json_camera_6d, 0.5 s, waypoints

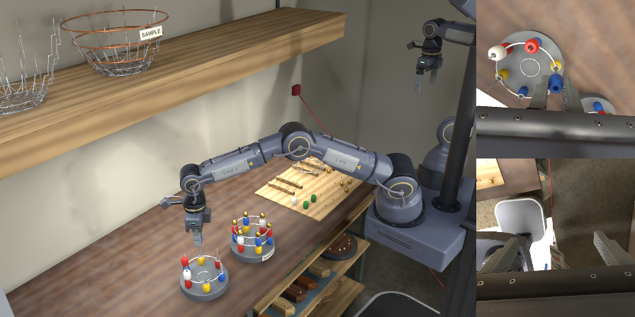R 748 -294 1731, 5 87 48, 73 -36 58, 110. L -123 252 1341, 4 87 48, 6 -49 87, 19. Base. Camera 993, -4 -87 -48
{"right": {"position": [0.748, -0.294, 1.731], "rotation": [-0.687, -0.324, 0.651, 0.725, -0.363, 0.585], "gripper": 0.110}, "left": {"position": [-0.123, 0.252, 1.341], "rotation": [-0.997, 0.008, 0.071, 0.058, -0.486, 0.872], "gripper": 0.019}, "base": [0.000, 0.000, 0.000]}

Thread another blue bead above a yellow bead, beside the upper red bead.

{"right": {"position": [0.747, -0.294, 1.731], "rotation": [-0.687, -0.325, 0.650, 0.725, -0.363, 0.585], "gripper": 0.110}, "left": {"position": [-0.120, 0.290, 1.362], "rotation": [-0.997, 0.011, 0.072, 0.057, -0.485, 0.872], "gripper": 0.036}, "base": [0.000, 0.000, 0.000]}
